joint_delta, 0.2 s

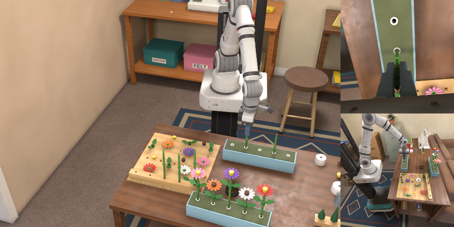R joints -16 21 117 0 42 -65, 491 128 157, -1 0 -100, 99 -16 -1, 7. Torso joints 521. Base. Camera 1943 80 1279, -80 -16 -58, -18 98 -3

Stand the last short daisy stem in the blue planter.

R501517509500473499497 B500500500
